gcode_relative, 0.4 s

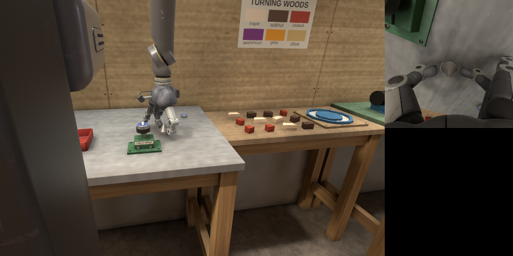R 549 -260 839, 0 0 -100, 96 30 0, 48, tips 0 -37 158, 30 119 162, 0 34 160, -30 125 157. Camera -229 -138 1169, 88 -27 -38, -28 -96 2

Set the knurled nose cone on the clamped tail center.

G91 G1 X0.6 Y-0.1 Z-2.0 A0.0 B0.0 C0.0 S48.5
M100 (index) 0.0 1.6 -1.8
